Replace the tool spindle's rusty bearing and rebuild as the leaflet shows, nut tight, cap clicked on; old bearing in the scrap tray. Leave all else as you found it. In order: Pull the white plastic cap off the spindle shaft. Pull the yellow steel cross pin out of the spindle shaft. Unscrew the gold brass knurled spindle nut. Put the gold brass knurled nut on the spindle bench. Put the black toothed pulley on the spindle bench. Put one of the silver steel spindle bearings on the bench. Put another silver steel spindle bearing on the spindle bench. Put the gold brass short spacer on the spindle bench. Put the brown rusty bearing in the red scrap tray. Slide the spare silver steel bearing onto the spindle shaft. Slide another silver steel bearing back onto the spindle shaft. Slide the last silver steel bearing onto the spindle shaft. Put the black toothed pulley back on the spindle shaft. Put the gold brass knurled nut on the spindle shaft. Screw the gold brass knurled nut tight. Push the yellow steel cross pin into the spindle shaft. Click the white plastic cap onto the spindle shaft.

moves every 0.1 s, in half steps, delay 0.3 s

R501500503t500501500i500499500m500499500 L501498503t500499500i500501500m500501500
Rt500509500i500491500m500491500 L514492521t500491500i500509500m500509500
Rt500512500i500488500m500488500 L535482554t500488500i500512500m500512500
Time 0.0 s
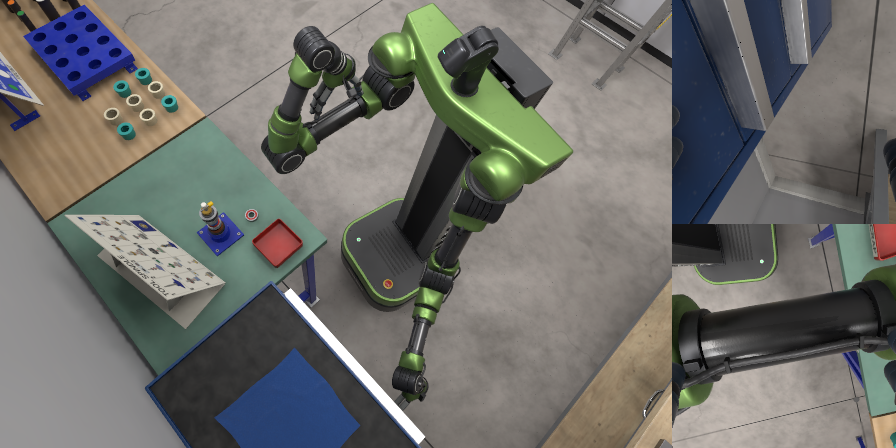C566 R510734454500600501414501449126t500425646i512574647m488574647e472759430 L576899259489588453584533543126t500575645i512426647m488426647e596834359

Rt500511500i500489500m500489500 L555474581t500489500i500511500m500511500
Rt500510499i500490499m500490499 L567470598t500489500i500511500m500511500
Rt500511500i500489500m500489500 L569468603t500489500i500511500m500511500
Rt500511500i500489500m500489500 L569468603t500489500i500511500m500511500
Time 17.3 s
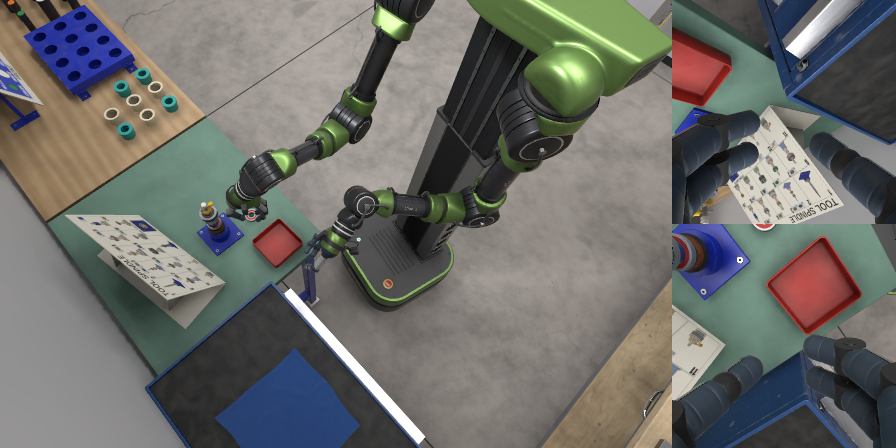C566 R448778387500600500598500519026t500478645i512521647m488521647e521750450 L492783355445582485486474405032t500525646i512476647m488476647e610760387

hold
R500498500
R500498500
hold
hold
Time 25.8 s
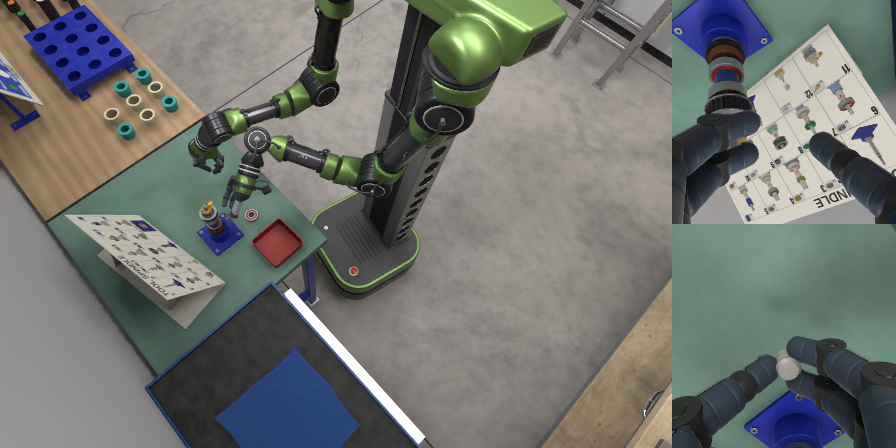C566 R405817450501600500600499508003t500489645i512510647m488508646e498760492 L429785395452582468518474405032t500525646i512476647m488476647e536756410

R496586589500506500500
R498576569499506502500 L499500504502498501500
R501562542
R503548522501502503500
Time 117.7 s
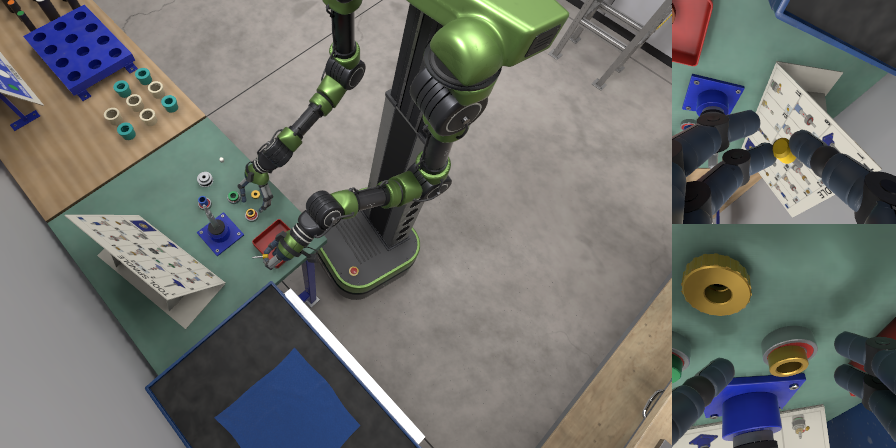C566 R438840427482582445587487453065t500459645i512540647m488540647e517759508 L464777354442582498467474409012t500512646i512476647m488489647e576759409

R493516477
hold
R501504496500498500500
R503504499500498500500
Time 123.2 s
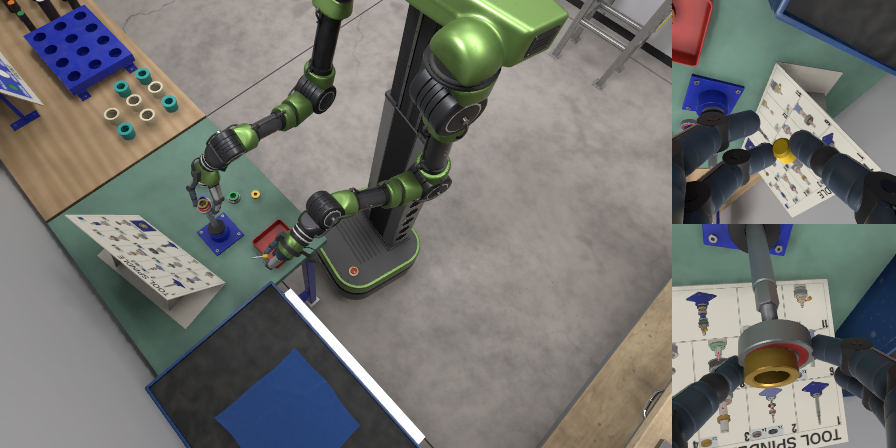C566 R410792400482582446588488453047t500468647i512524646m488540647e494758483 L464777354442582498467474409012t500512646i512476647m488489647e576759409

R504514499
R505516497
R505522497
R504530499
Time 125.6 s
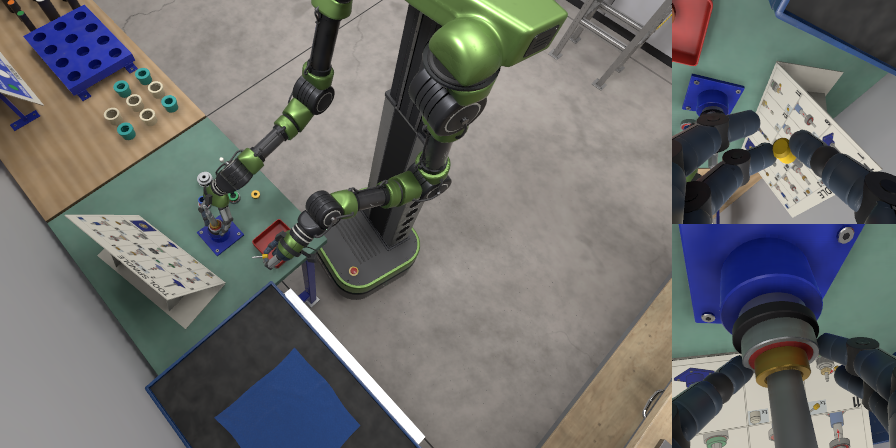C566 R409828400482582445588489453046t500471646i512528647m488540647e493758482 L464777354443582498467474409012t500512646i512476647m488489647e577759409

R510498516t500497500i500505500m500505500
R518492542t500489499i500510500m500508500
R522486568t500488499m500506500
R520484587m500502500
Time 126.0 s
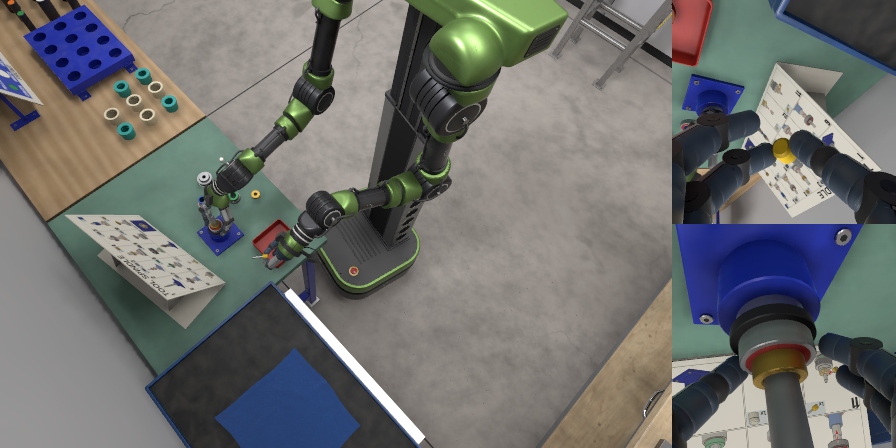C566 R410828400482582445588488453052t500468647i512531647m488542647e493758482 L464777354442582498467474409012t500512646i512476647m488489647e577759409

R511492602t500497499m500497500
R495502618t500501500m500495500
R473514628m500493500
R453524630t500502500
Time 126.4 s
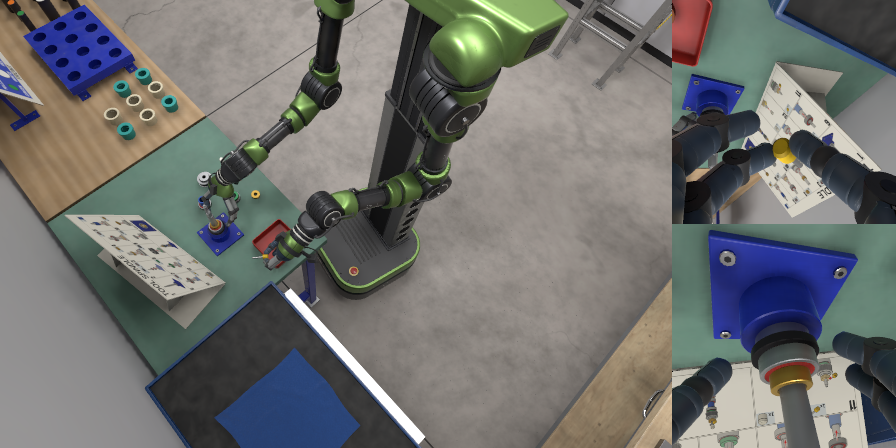C566 R413826410482582446588488453070t500456646i512540647m488548647e499759489 L464777354442582498467474409012t500512646i512476647m488489647e577759409

R430536612
R407552583
R411550553
R439532526
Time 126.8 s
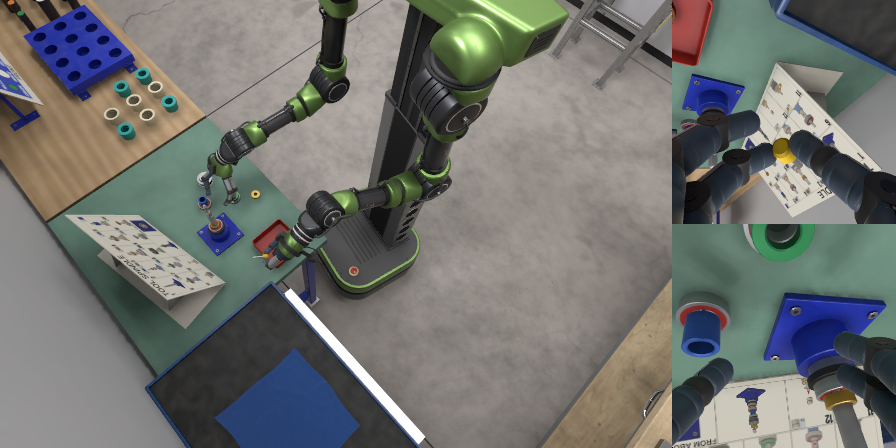C566 R408829430483582445588488454065t500458646i512540647m488541647e505760496 L464777354442582498467474409012t500512646i512476647m488489647e576759409

R473514512
hold
hold
hold
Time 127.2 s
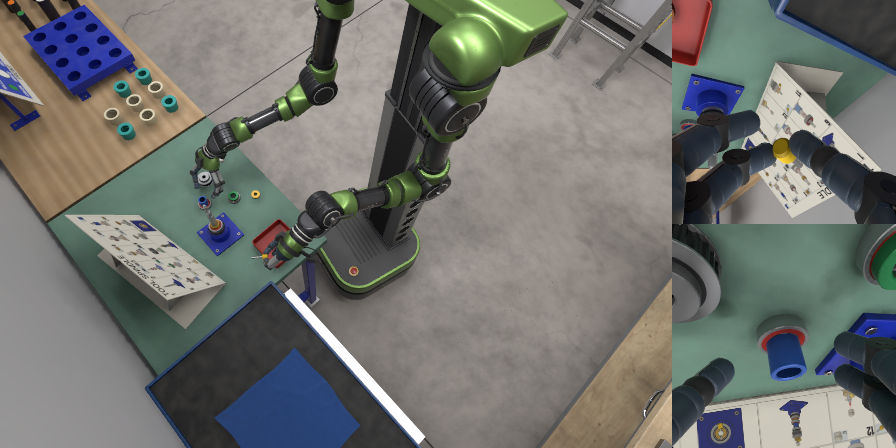C566 R395836439483582445588487454065t500459645i512540647m488540647e496759493 L464777354443582498467474409012t500512646i512476647m488489647e576759409

hold
R500500500
R498506493
R494518479
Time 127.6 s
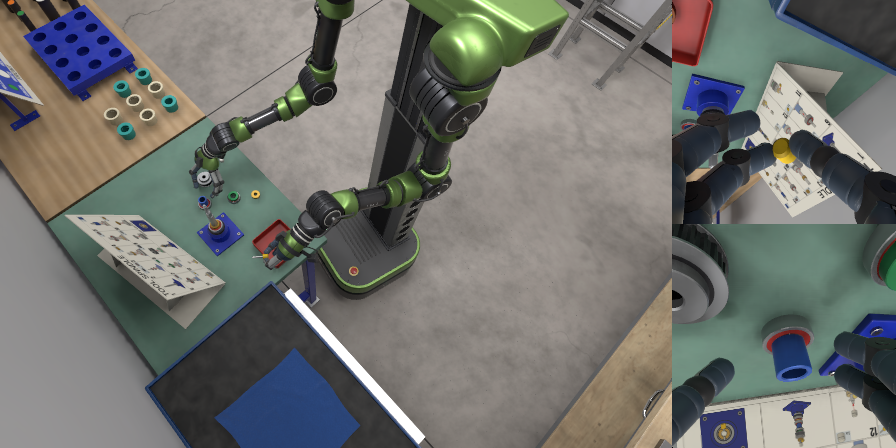C566 R395836439482582445588488453065t500459645i512540647m488540647e496759492 L464777354442582498467474409012t500512646i512476647m488489647e577759409

R492528468
R491534463
R491536463500502500500
R491534463
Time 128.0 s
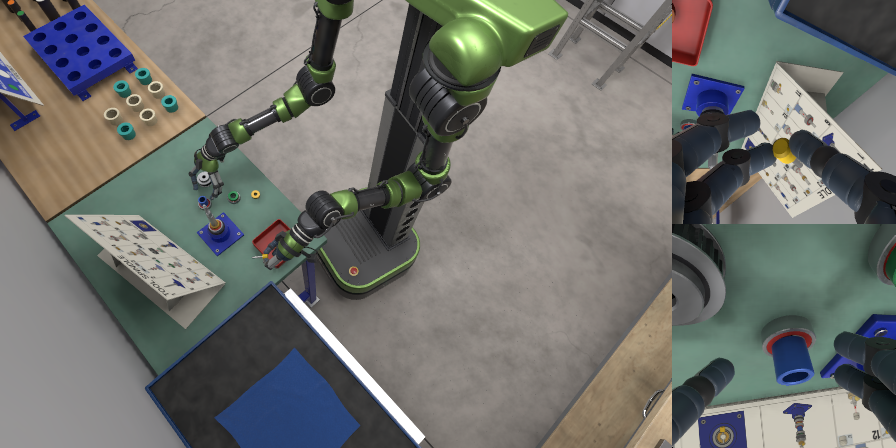C566 R394838437482582445588488453065t500459645i512540647m488540647e494759492 L464777354443582498467474409012t500512646i512476647m488489647e576759409

R493526470
R495516482
hold
hold
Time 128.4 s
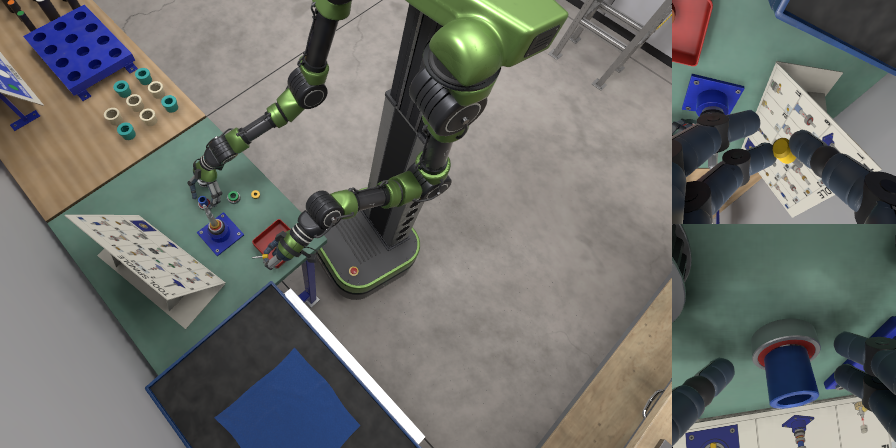C566 R393844431482582446587488453065t500459645i512540647m488540647e488758488 L464777354443582498467474409012t500512646i512476647m488489647e576759409

hold
hold
Rt500499500i500491500
Rt500512500i500486500
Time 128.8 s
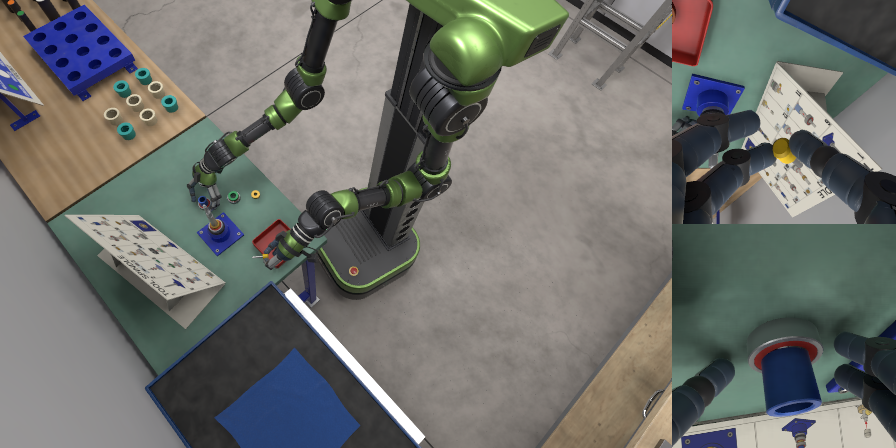C566 R392845430481582446587489452064t500459645i512540647m488540647e486757486 L464777354442582498467474409012t500512646i512476647m488489647e576759409

Rt500519500
Rt500518500
Rt500512499i500493499
Rt500508499i500490498
Ri500487497
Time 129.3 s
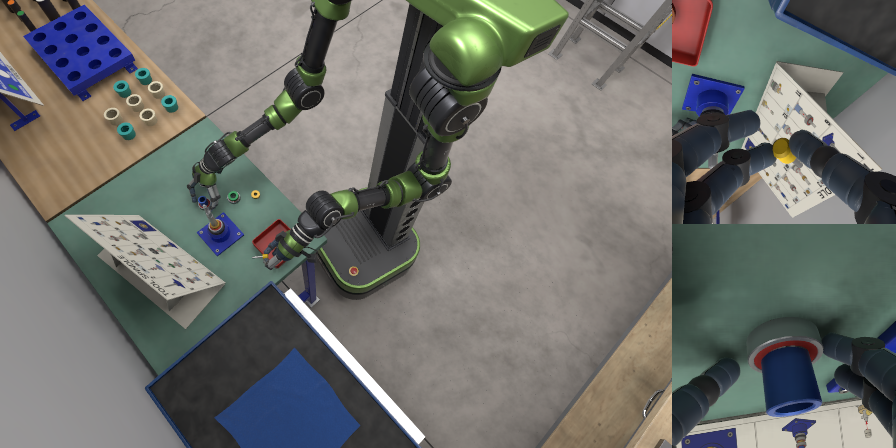C566 R392845429481582446587489452052t500466645i512530647m488540647e485757486 L464777354442582498467474409012t500512646i512476647m488489647e576759409

Ri500483496
Ri500481495
Ri500478493
Ri500477493
Ri500477493
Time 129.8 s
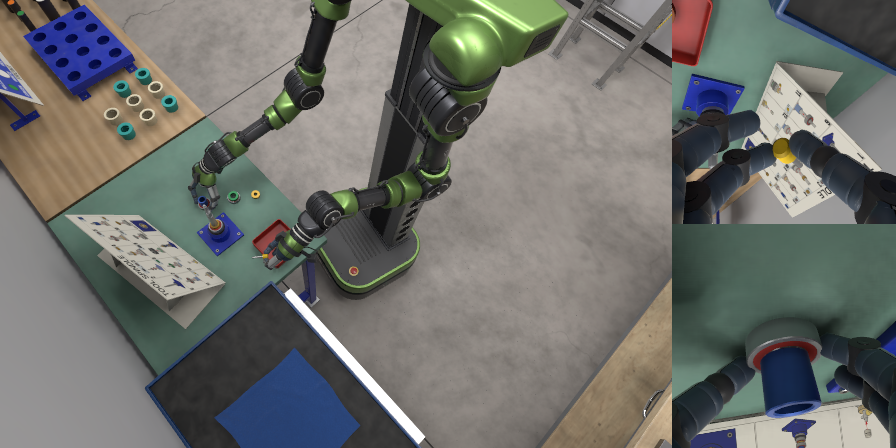C566 R392845429481582446587488453045t500472646i512529647m488540647e485757486 L464777354442582498467474409012t500512646i512476647m488489647e576759409

Ri500476492
hold
R502492501
R504474501499498497500
R506444496
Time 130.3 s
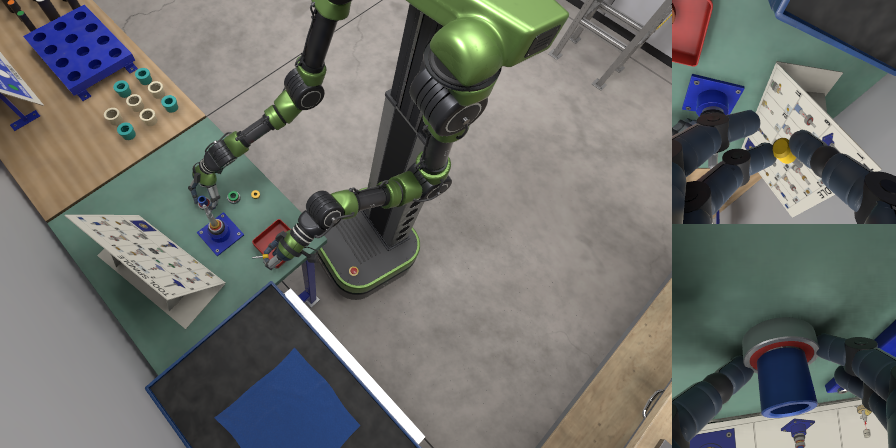C566 R392845429481582446587488453045t500471646i512527647m488540647e485757486 L464777354442582498467474409012t500512646i512476647m488489647e576759409

R510410489
R515386480
R519370475
R519366473
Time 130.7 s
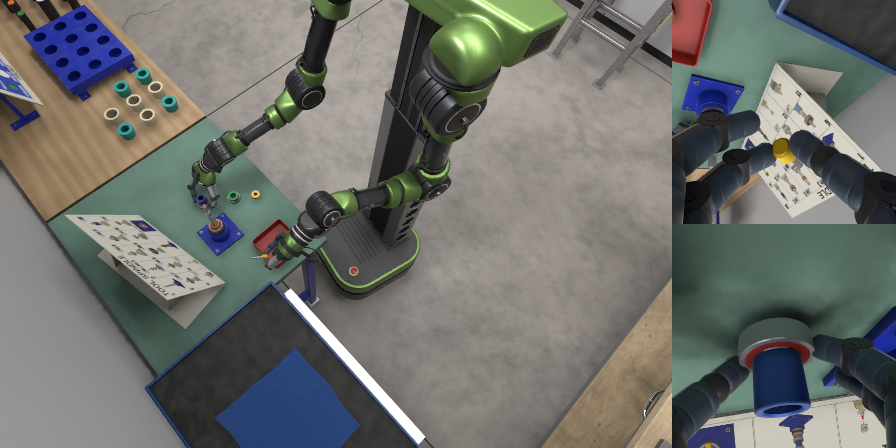C566 R392842429482582445587488453047t500469647i512525646m488540647e487757487 L464777354443582498467474409012t500512646i512476647m488489647e576759409

R519364473
R518366472
R520366471
R521366469
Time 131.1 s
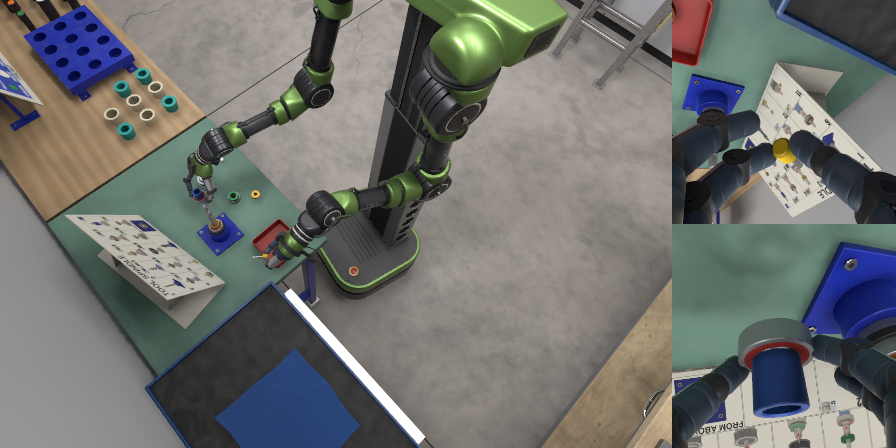C566 R394823425482582445587488453047t500468647i512524646m488540647e493759489 L464777354442582498467474409012t500512646i512476647m488489647e577759409

R524366466
R528370459
R533376450
R541404433
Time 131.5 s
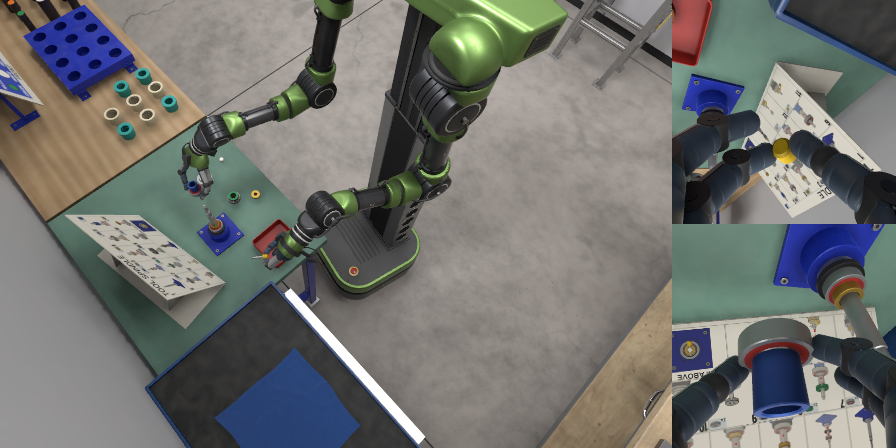C566 R397801421482582445587487453047t500468647i512524646m488540647e495759489 L464777354443582498467474409012t500512646i512476647m488489647e576759409

R550448419
R550492419
R540522435
R528530459
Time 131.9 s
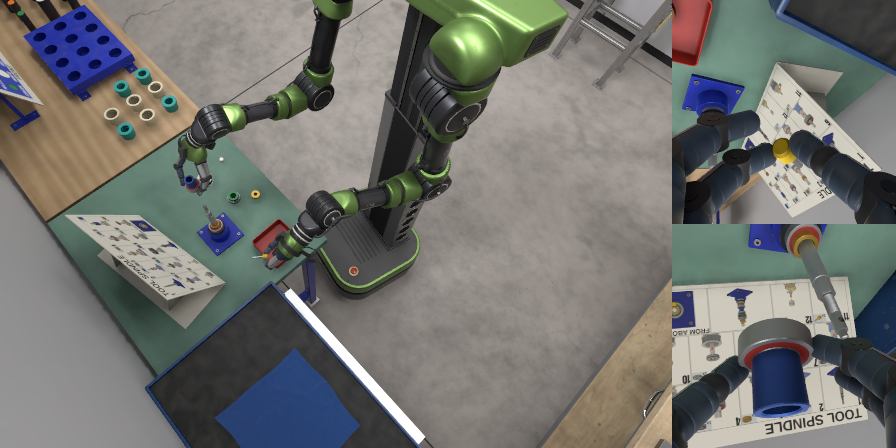C566 R402782413482582445587488453047t500468647i512524646m488540647e492758486 L464777354442582498467474409012t500512646i512476647m488489647e576759409

hold
hold
hold
hold
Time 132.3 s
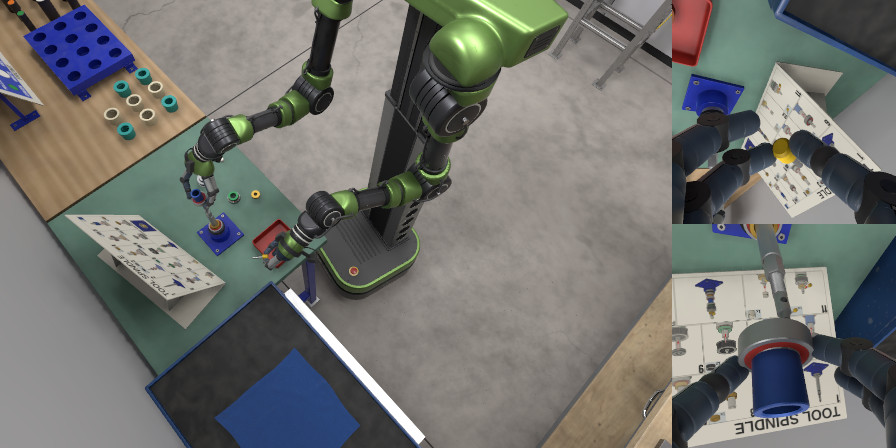C566 R408782402483582445587487453047t500468647i512524646m488540647e492758482 L464777354443582498467474409012t500512646i512476647m488489647e576759409

hold
R505508497
R508518494
R508530496
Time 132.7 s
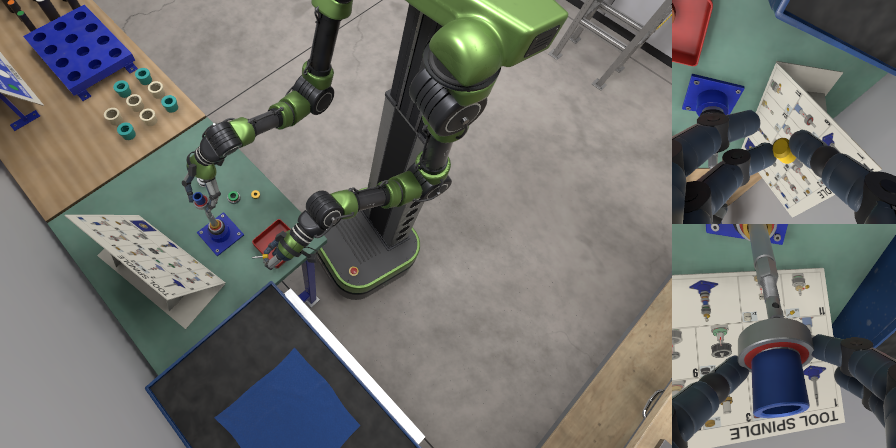C566 R409784400483582445588487453047t500468647i512524646m488540647e493758482 L464777354442582498467474409012t500512646i512476647m488489647e576759409

R507538498
R504548501
R504558501
R501564503
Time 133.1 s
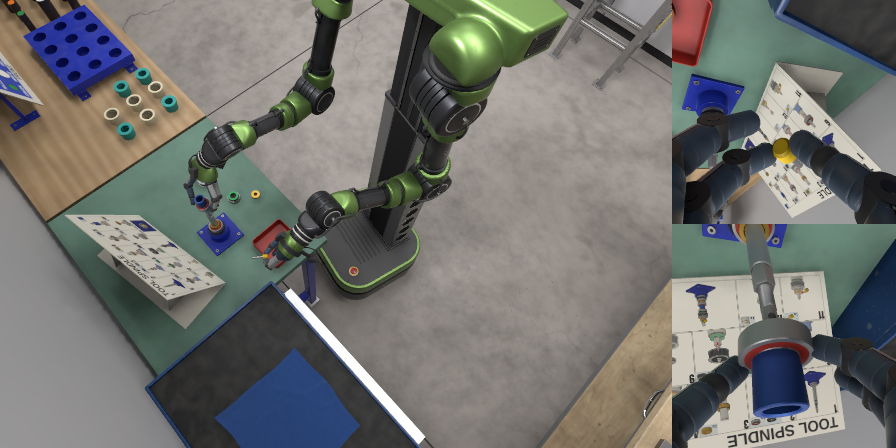C566 R410787399483582445588487453047t500468647i512524646m488540647e493758482 L464777354442582498467474409012t500512646i512476647m488489647e576759409

R502570501
R501574503
R502576501
R503576503
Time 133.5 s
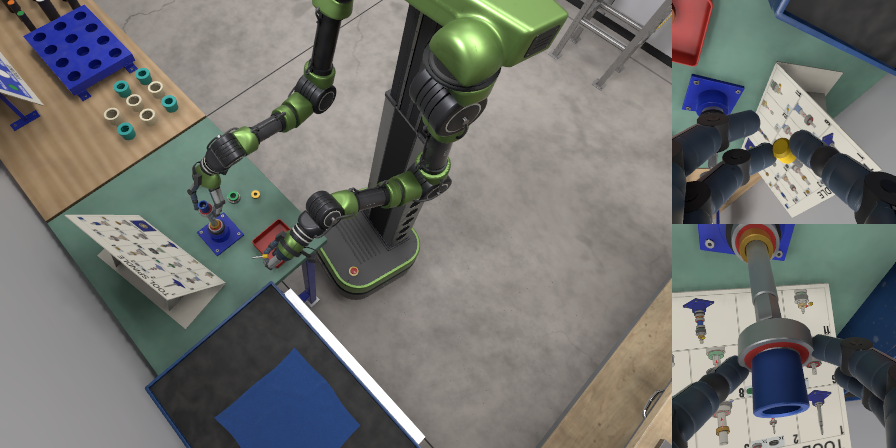C566 R410797399483582445588487453047t500468647i512524646m488540647e494758483 L464777354442582498467474409012t500512646i512476647m488489647e576759409

R503574503
R504568501
R504562501
R504550501
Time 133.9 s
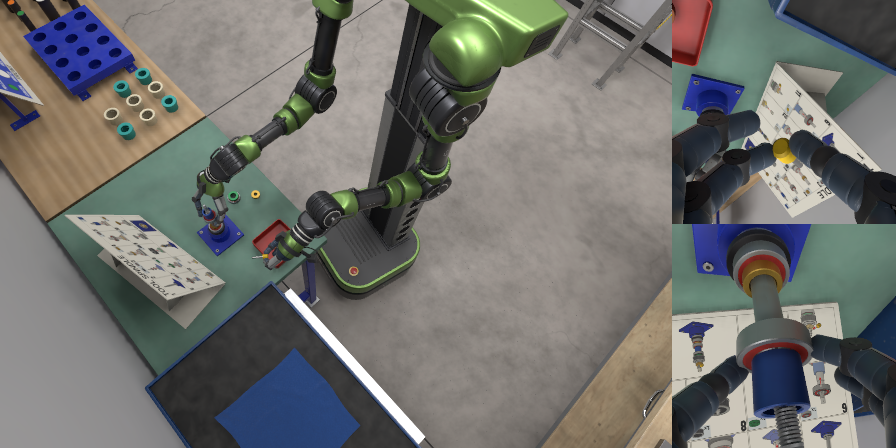C566 R410809399483582445588487453047t500468647i512523646m488540647e495758484 L464777354442582498467474409012t500512646i512476647m488489647e576759409

R504536501
R501520503
R501508503
hold
